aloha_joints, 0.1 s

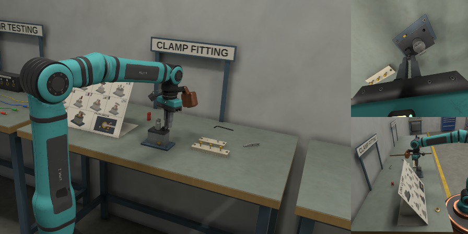R joints 17 -6 106 0 79 5, 575 -155 957, 1 0 -100, 37 93 0, 9. Camera -683 -714 1482, 87 36 -34, 40 -91 5
[0.293, -0.100, 1.849, 0.000, 1.384, 0.091, 0.08]

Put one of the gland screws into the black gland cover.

[0.293, -0.099, 1.853, 0.000, 1.380, 0.091, 0.00]
